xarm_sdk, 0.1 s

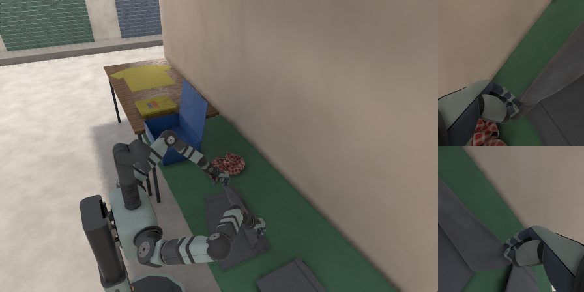R 572 -215 171, 8 -1 -100, 100 0 8, 0, tips 15 40 102, 19 50 106, 3 46 104, -10 42 102. L 616 207 100, 8 0 -100, -100 0 -8, 0, tips 14 -37 102, 17 -49 105, 3 -48 104, -10 -43 102. Base. Camera 0 -903 1330, 37 72 -59, 90 -44 2
right.set_servo_cartesian([572.2, -215.3, 170.9, 175.5, 0.6, 90.1])
right.set_gripper_position(0)
right.move_thumb(15.2, 40.0, 102.0)
right.move_index(19.4, 50.0, 106.1)
right.move_middle(3.4, 46.1, 104.0)
right.move_ring(-10.2, 42.1, 102.3)
left.set_servo_cartesian([616.2, 207.2, 99.6, -175.5, 0.2, -89.8])
left.set_gripper_position(0)
left.move_thumb(13.8, -36.9, 102.3)
left.move_index(17.3, -49.1, 105.4)
left.move_middle(3.4, -47.9, 104.3)
left.move_ring(-10.3, -43.2, 101.7)
base.move(0.0, 0.0, 0.0)

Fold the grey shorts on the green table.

right.set_servo_cartesian([573.3, -214.6, 171.1, 175.5, 0.6, 90.1])
right.move_thumb(16.3, 60.6, 90.0)
right.move_index(16.1, 31.2, 97.5)
right.move_middle(3.4, 40.8, 101.3)
right.move_ring(-10.2, 42.0, 102.3)
left.set_servo_cartesian([616.1, 207.3, 99.8, -175.5, 0.3, -89.9])
left.move_thumb(16.8, -58.2, 90.6)
left.move_index(16.6, -32.0, 98.0)
left.move_middle(3.6, -41.6, 101.0)
left.move_ring(-10.3, -43.0, 101.7)
base.move(0.0, 0.1, 0.0)
